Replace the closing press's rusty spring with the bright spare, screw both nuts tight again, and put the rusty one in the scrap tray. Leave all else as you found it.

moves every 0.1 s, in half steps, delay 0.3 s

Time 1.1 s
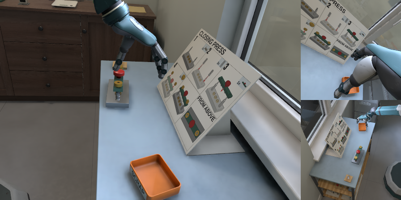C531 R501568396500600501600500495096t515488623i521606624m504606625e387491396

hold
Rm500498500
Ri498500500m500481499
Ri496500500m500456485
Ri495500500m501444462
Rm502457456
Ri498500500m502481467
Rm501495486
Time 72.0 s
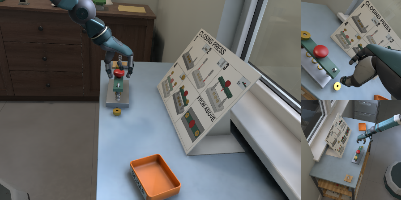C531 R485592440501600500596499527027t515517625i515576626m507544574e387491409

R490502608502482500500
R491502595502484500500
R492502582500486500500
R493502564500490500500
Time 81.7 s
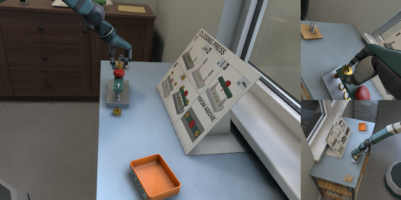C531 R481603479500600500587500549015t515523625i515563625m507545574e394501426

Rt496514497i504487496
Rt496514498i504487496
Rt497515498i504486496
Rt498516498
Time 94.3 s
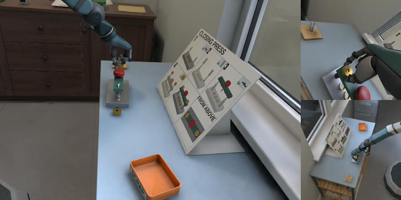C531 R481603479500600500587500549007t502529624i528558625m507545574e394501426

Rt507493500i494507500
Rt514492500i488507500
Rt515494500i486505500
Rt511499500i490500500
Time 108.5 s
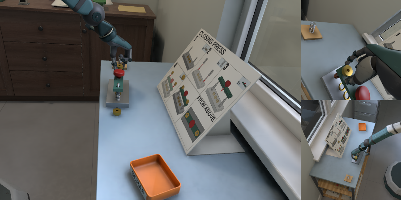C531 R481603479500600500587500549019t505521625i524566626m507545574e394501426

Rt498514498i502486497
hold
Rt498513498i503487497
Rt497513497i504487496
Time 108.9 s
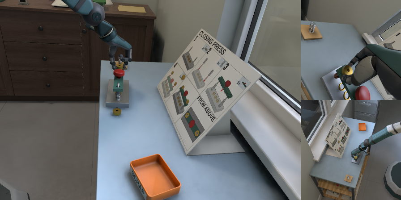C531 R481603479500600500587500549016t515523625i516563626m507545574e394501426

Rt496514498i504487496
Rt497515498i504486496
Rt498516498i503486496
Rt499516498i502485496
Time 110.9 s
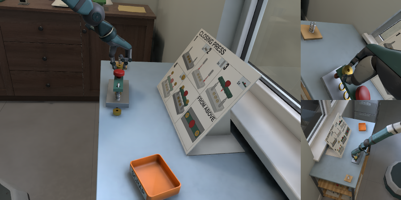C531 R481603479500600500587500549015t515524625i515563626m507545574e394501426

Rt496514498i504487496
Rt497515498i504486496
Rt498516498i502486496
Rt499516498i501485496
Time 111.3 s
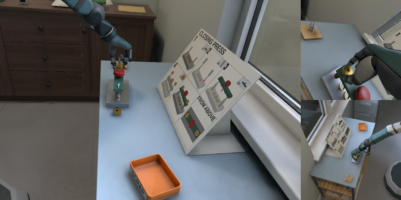C531 R481603479500600500587500549014t510524625i520562626m507545574e394501426

hold
Rt496500500i503499500
Rt495497500i504502500
Rt497496500i503504500
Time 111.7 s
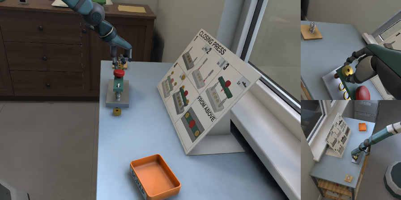C531 R481603479500600500587500549008t503529625i528559626m507545574e394501426

Rt502494500i498506500
Rt509493500i491507500
Rt515493500i486507500
Rt514496500i487503500
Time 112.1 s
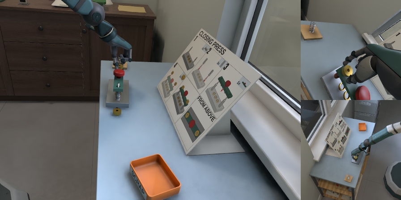C531 R481603479500600500587500549011t498526625i532560626m507545574e394501426

Rt509502499i492497499
Rt504510499i498490498
Rt502514498i501486497
Rt498513498i502487497
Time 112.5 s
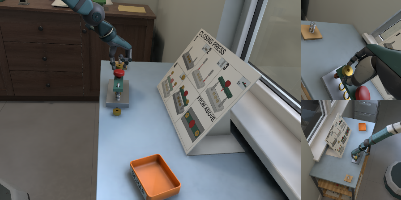C531 R481603479500600500587500549021t513520625i517568626m507545574e394501426

hold
Rt497513498i503488497
Rt497513498i504487497
Rt496514498i504487496
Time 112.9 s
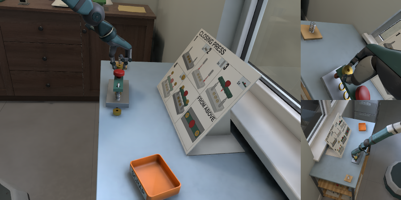C531 R481603479500600500587500549015t514523625i516563626m507545574e394501426

Rt497515498i504486496
Rt497516498
Rt499516498i502486496
Rt500515498i499486496
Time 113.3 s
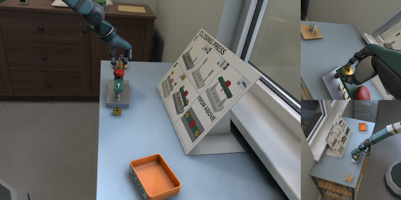C531 R481603479500600500587500549013t509525625i521562626m507545574e394501426

Rt496502500i503498500
Rt496498500i504502500
Rt495497500i504503500
Rt499495500i500504500
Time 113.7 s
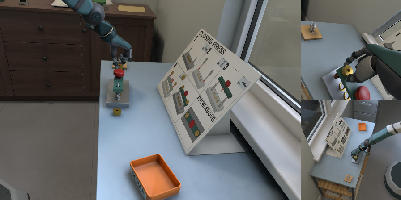C531 R481603479500600500587500549007t502529625i528558626m507545574e394501426

Rt506493500i494506500
Rt513493500i487507500
Rt515494500i486506500
Rt511499500i490501500
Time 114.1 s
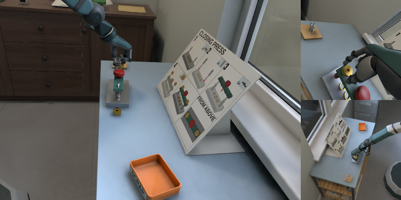C531 R481603479500600500587500549014t500524625i529562626m507545574e394501426

Rt506507499i496493499
Rt503513498i500486497
Rt501515498i501485497
Rt498512498i502487497
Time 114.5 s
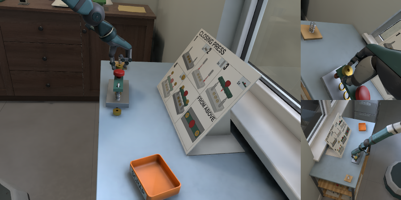C531 R481603479500600500587500549021t514520625i516567626m507545574e394501426

Rt497512498
Rt497513497i504487496
Rt497514498i505487496
Rt496515498i505486496
Rt497516498i504486496
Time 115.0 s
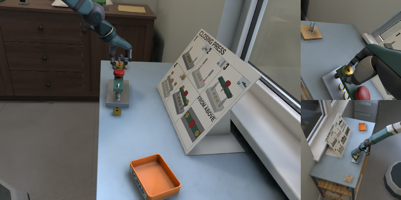C531 R481603479500600500587500549015t513523625i516563626m507545574e394501426

Rt498516498i502485496
Rt499516498
hold
Rt496500500i504500500
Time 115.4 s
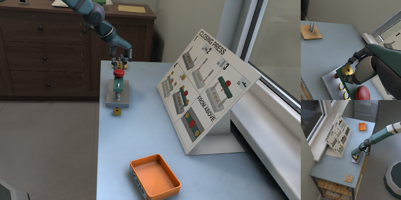C531 R481603479500600500587500549012t507525625i524561626m507545574e394501426

Rt495497500i505502499
Rt497495500i503503499
Rt503493500i496506500
Rt511492500i490507500
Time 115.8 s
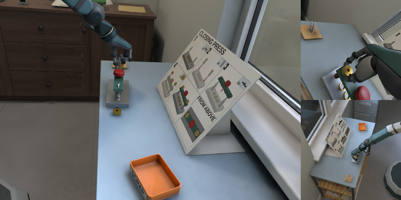C531 R481603479500600500587500549007t501529625i528559626m507545574e394501426

Rt515493500i485506500
Rt513497500i488502500
Rt508504499i494496499
Rt504511498i499489498
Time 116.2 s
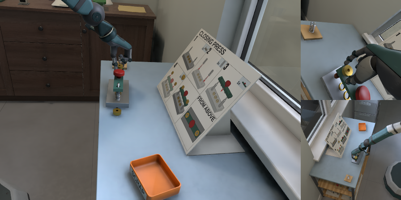C531 R481603479500600500587500549017t502523625i527564626m507545574e394501426

Rt502515498i501486497
Rt498513498i502487497
hold
Rt496513498i503488497
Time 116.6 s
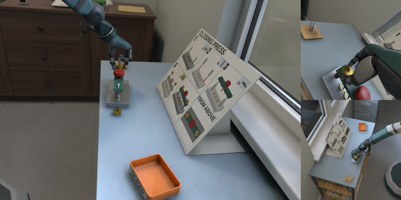C531 R481603479500600500587500549017t515522624i516564625m507545574e394501426

Ri504487496
Rt496514498i504487496
Rt497515498i504486496
Rt498516498i503486496
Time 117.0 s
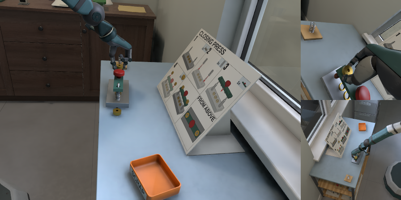C531 R481603479500600500587500549015t513524625i517562626m507545574e394501426

Rt499516498i502486496
Ri499486496
Rt496501500i503499500
Rt495497500i504502500
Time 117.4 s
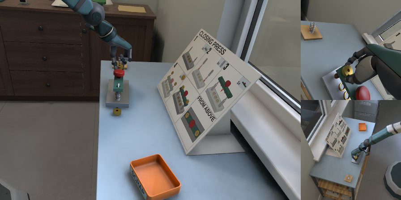C531 R481603479500600500587500549011t506526625i525560626m507545574e394501426

Ri503503500
Rt500495500i499505500
Rt508493500i492507500
Rt514492500i487507500
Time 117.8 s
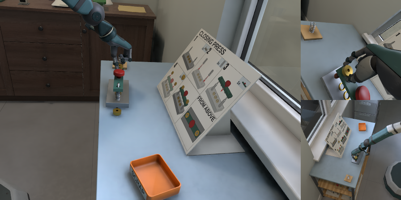C531 R481603479500600500587500549008t500528625i530558626m507545574e394501426

Rt514494500i486505500
Rt510500500i491499500
Rt505509499i497492499
Rt502515498i500486497
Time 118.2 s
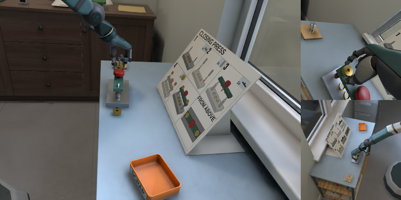C531 R481603479500600500587500549019t506521625i524566626m507545574e394501426

Rt498514498i501486497
Ri502487497
Rt498512497i504487496
Rt497513497
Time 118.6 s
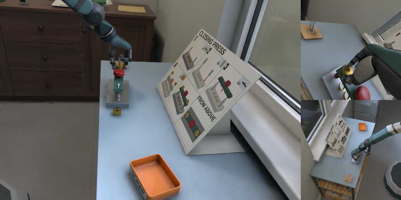C531 R481603479500600500587500549016t515523625i516563626m507545574e394501426

Rt496514498i504487496
Rt496515498i504486496
Rt497516498i504486496
Rt498516498i502485496
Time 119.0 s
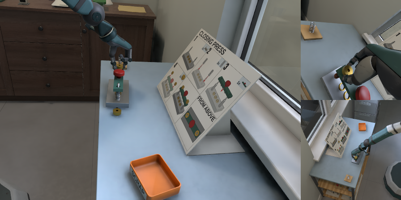C531 R481603479500600500587500549015t512524625i518562626m507545574e394501426

Rt500516498i500485496
Rt496502500i503497500
Rt496499500i504501500
Rt496497500i504503500
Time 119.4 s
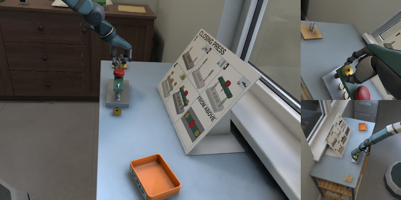C531 R481603479500600500587500549009t503528625i527559626m507545574e394501426

Rt498496500i501504500
Rt505494500i495506500
Rt512492500i488507500
Rt515493500i485506500
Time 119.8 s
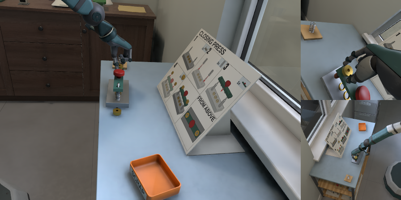C531 R481603479500600500587500549010t498527625i532560626m507545574e394501426

Rt512498500i489501500
Rt507505499i495494499
Rt503513498i499487497
Rt501515498i501486497
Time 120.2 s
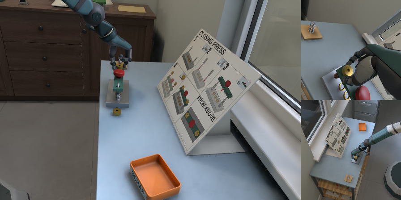C531 R481603479500600500587500549022t511519625i519568626m507545574e394501426

Rt498513498i502487497
Rt497512498i503488497
Rt497513497i504488496
Rt496513498i504487496
Rt496514498i504487496
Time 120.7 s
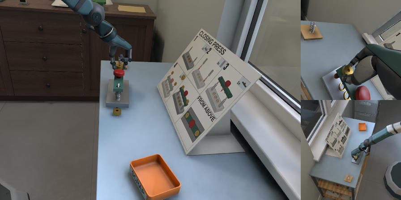C531 R481603479500600500587500549015t514524625i515563626m507545574e394501426

Rt497515498i504486496
Rt498516498i503486496
Rt499516498i501485496
hold
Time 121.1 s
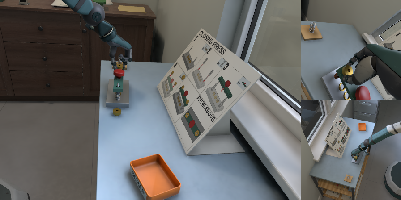C531 R481603479500600500587500549014t509524625i520562626m507545574e394501426

Rt496501500i503499500
Rt495497500i504502500
Rt496496500i503503500
Rt502494500i498506500
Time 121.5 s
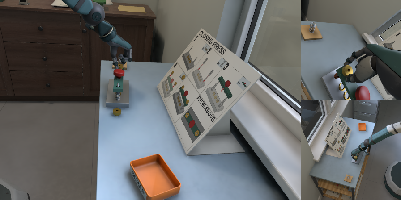C531 R481603479500600500587500549007t502529625i528558626m507545574e394501426

Rt509493500i491507500
Rt515493500i486507500
Rt514496500i487503500
Rt509502499i493497499
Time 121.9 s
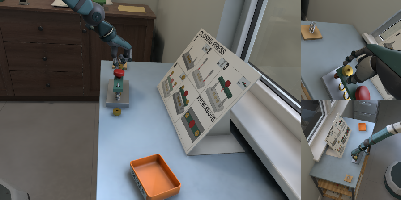C531 R481603479500600500587500549012t498525625i531561626m507545574e394501426

Rt504510499i498490498
Rt502514498i501486497
Rt498513498i501487497
Ri502488497
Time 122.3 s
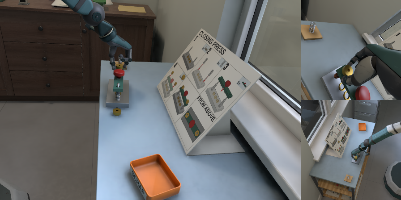C531 R481603479500600500587500549020t514520625i516567626m507545574e394501426

Rt497513497i503487496
Rt496514497i504487496
Ri504487496
Rt496515498i504486496
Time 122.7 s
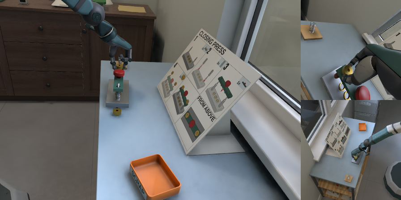C531 R481603479500600500587500549015t514523625i516563626m507545574e394501426

Rt497516498i503486496
Rt499516499i502486496
Rt501516498i500486496
Rt496502500i503498500
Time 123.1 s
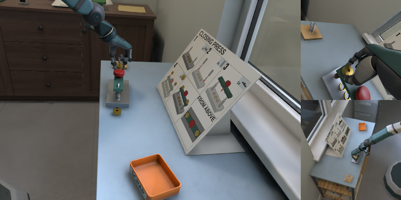C531 R481603479500600500587500549013t508525624i522561626m507545574e394501426

Rt495498500i504501500
Rt495497500i504503500
Rt499495500i500504500
Rt507493500i494507500
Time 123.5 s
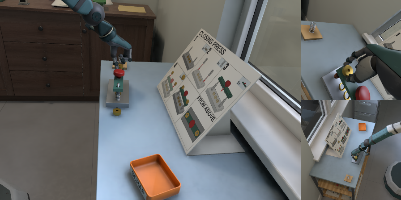C531 R481603479500600500587500549008t501528625i529558626m507545574e394501426

Rt513493500i487507500
Rt515494500i486506500
Rt511499500i490500500
Rt506507499i496493499
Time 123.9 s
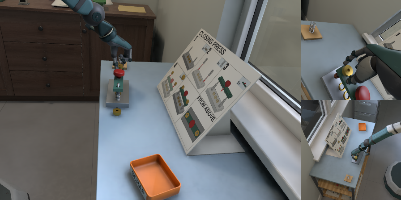C531 R481603479500600500587500549014t500524625i530562626m507545574e394501426

Rt503514498i500486497
Rt501515498i501486497
Rt498512498i502487497
Rt497512498
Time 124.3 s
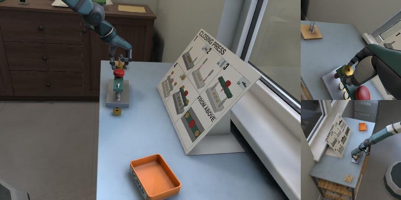C531 R481603479500600500587500549019t515521625i516565626m507545574e394501426

Rt497513497i504487496
Rt496514498i504487496
Rt496515498i505487496
Rt497516498i504486496
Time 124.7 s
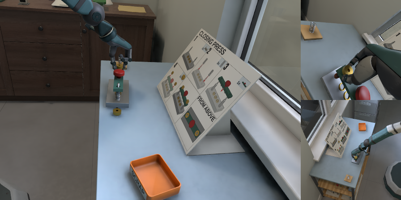C531 R481603479500600500587500549015t513524625i516562626m507545574e394501426

Rt498516498i503485496
Rt499516498
Ri498486496
Rt496500500i503500500
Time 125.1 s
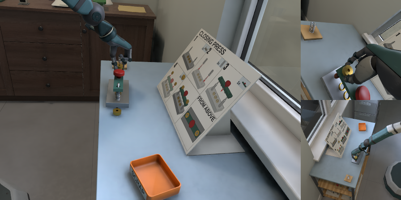C531 R481603479500600500587500549011t506526625i525561626m507545574e394501426

Rt495497500i504503500
Rt497495500i502504500
Rt503493500i496506500
Rt511492500i490507500
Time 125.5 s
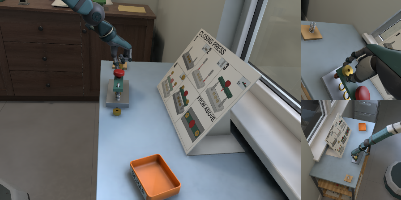C531 R481603479500600500587500549007t500529625i530558626m507545574e394501426

Rt515493500i486506500
Rt513497500i488503500
Rt508504499i494496499
Rt504511499i499489498
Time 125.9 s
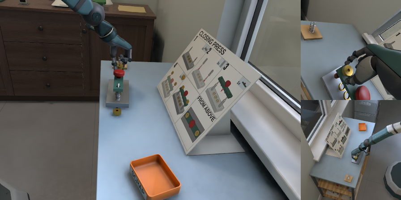C531 R481603479500600500587500549018t505521625i525565626m507545574e394501426

Rt502515498i501485497
Rt498513498i501487497
Ri502488497
Rt496513497i503488496
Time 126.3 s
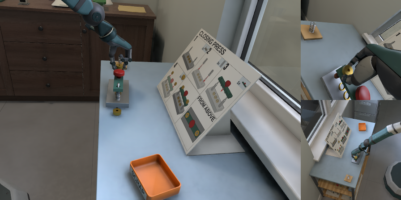C531 R481603479500600500587500549015t515523625i516563626m507545574e394501426

Rt496514497i504487496
Rt496514498i504487496
Rt497515498i505486496
Rt498516498
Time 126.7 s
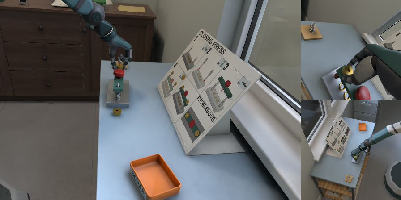C531 R481603479500600500587500549015t512524625i517562626m507545574e394501426

Rt499516498i502486496
Ri499486496
Rt496501500i503499500
Rt495497500i504502500
